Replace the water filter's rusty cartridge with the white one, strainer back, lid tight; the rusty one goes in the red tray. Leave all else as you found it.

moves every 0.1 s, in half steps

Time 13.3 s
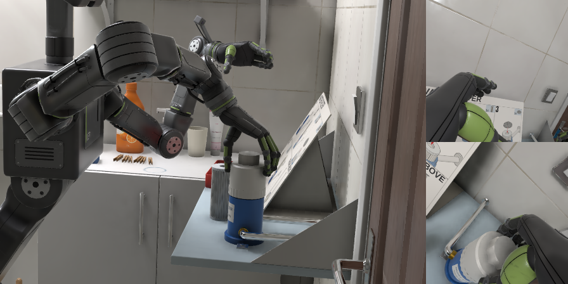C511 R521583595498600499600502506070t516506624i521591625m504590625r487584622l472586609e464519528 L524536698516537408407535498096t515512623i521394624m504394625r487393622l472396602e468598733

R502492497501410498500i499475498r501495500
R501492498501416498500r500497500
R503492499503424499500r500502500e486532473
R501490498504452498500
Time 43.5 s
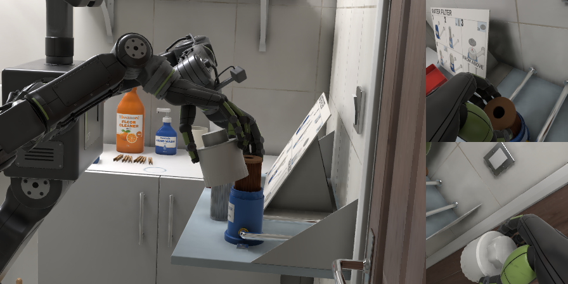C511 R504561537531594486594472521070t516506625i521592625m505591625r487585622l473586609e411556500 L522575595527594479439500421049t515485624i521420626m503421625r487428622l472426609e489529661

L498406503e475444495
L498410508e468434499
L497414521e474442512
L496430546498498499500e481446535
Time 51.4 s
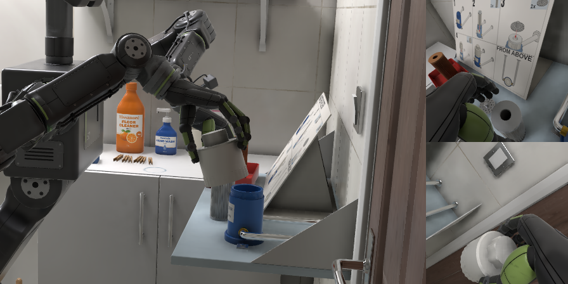C511 R504561537531594486594472521070t516506625i521592625m505591625r487585622l473586609e411556500 L509587631527594479439500421079t515500625i521406626m504406626r487406621l472405607e488515691

L507526497
L500512500
L499502502
hold
hold
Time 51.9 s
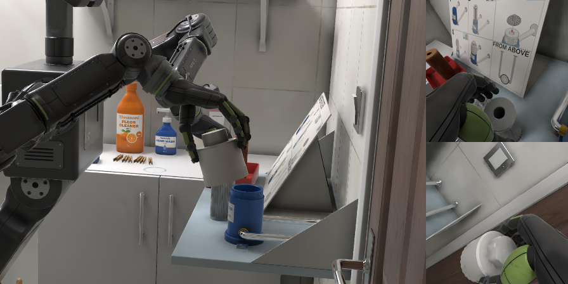C511 R504561537531594486594472521070t516506625i521592625m505591625r487585622l473586609e411556500 L510591630527594479439500421079t515500625i521406626m504406626r487406621l472405607e489517689

Lt500495500i500505500m500506500r500507500l501505502
Lt500489500i500511500m500512500r500513500l501511502
Lt500489500i500511500m500512500r500513500l500511502
Lt500489500i500511500m500512500r500512500l500512500
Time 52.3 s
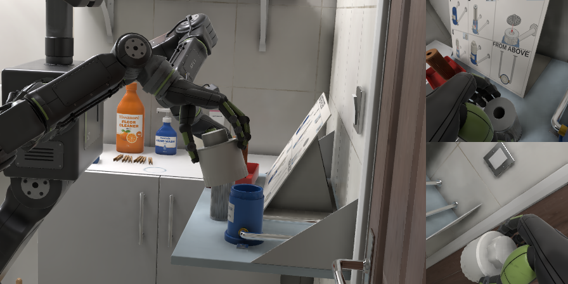C511 R504561537531594486594472521070t516506625i521592625m505591625r487585622l473586609e411556500 L510591630527594479439500421057t515490625i521418626m504418626r487419621l473417610e489517689

Lt500490500i500511500m500512500r500512500l500511500
Lt500495500i500511500m500504500r500505500l500509500
Lt500491499i500502499m500501499l500501500
Lt501478497i499506498m500503498r500498500
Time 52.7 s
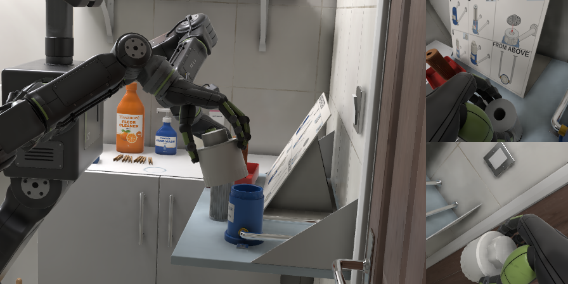C511 R504561537531594486594472521070t516506625i521592625m505591625r487585622l473586609e411556500 L510591630527594479439500421051t515488625i521422626m504421626r487426621l473425609e489517689

L498496503t502469494i499511498m500506498l500497500
L498476503t502473495i499514498m500509498
L496452502t502472494i499519497m500514497r500504500l500503500
L497426501t502473494
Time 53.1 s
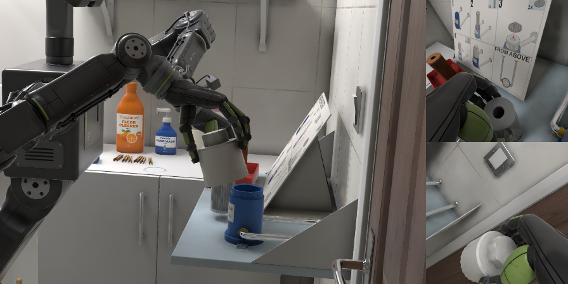C511 R504561537531594486594472521070t516506625i521592625m505591625r487585622l473586609e411556500 L510585630527594479439500421049t515485624i521421626m504421626r487427621l473425609e488515691

L498408499r500503500
L500402496i500518497e470456508
L505402484
L512412461
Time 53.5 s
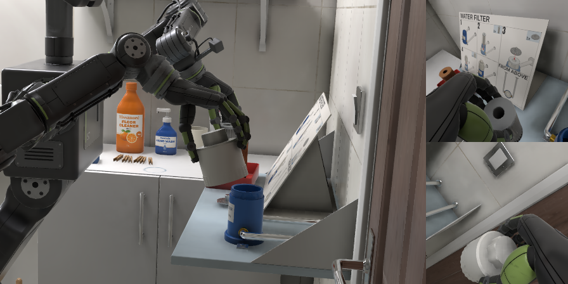C511 R504561538531594486594472521070t516506625i521592625m505591625r487585622l473586609e411556500 L511564627527594479439500421049t515485625i521421626m503421626r487429622l473427609e482506693

L520428440
L529454420499502497500
L533476406
L534492404e496516397
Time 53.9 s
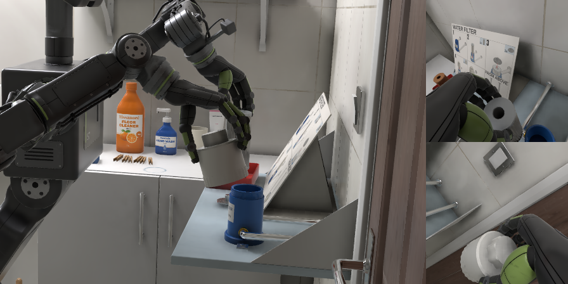C511 R504561537531594486594472521070t516506625i521592625m505591625r487585622l473586609e411556500 L517555608527594479439500421049t515485625i521421626m504421626r487429622l473427609e480505677

L533502410
L523514434e504536428
L513524463e512540456
L505516487e509526477
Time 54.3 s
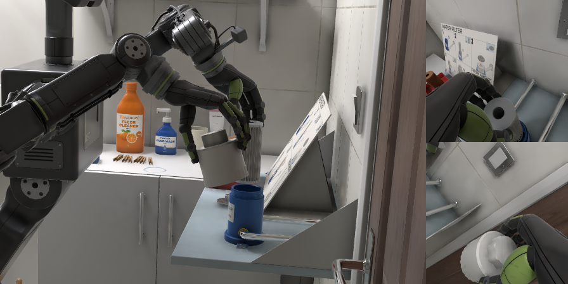C511 R504561537531594486594472521070t516506625i521592625m505591625r487585622l473586609e412556500 L521559595527594479439500421049t515485625i521421626m504421626r487429622l473427609e480511662

hold
Lt501471493m501512497
L496498502
L497500501
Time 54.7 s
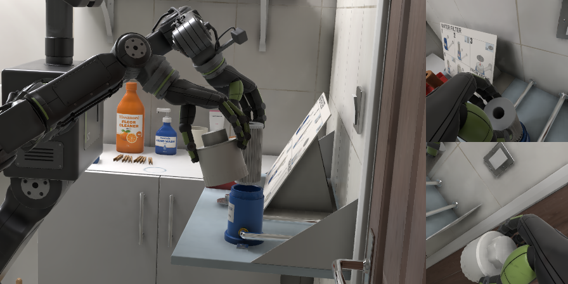C511 R504561538531594486594472521070t516506625i521592625m505591625r487585622l473586609e412556500 L522559595527594479439500421049t515485624i521421626m504421626r487429622l473427609e481512661

L499508502
L498516503
L498520503
L498520503
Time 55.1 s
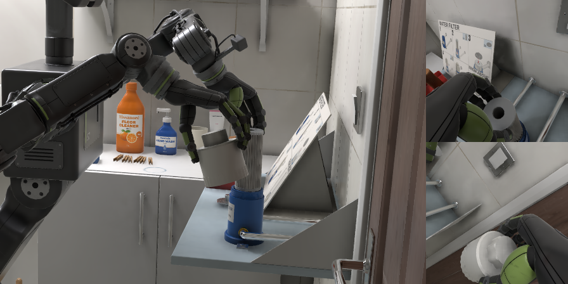C511 R504561537531594486594472521070t516506625i521592625m505591625r487585622l473586609e412556500 L522563595528594479439500421049t515485624i521421626m504421626r487429622l473427609e482514661

L496526502e512522495
L496534502e519534495
L499546502e519538495
L499556502500500500500e520544493
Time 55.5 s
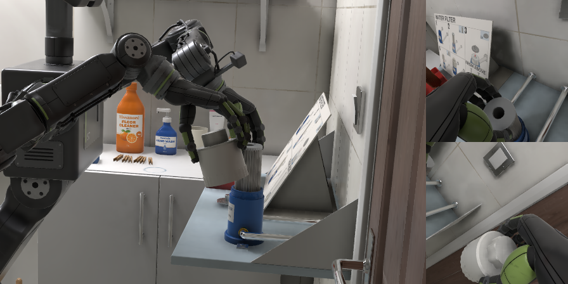C511 R504561537531594486594472521070t516506625i521592625m505591625r487585622l473586609e411556500 L522572595527594479439500421049t515485624i521421626m504421626r487429622l473427609e485520661

L497560501e521552492
L497558501e517548494
L496548502e514544492
L498536503e512540495
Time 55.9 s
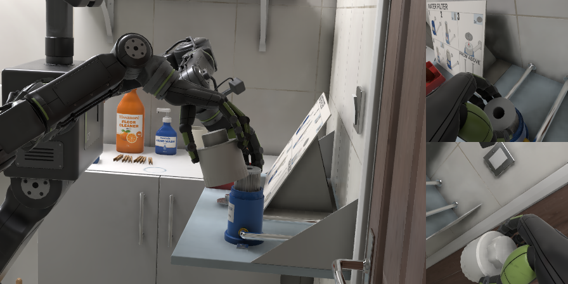C511 R504561537531594486594472521070t516506625i521592625m505591625r487585622l473586609e411556500 L522585594527594479439500421049t515485624i521421626m504421626r487429622l473427609e489530661

L498526503e508528495
L496518502e503516495
L496508502e501510494
hold
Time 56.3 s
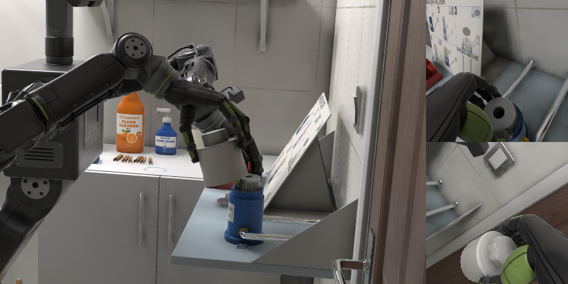C511 R504561537531594486594472521070t516506625i521592625m505591625r487585622l473586609e411556500 L522588595528594479439500421049t515485624i521421626m504421626r487429622l473427609e491534660

hold
L499498502t501478496i499513498m500510498
Lt500493499i500505499m500503499
Lt500501500i500499500m500499500r500499500l500499500
Lt500503500i500497500m500497500r500496500l500496500
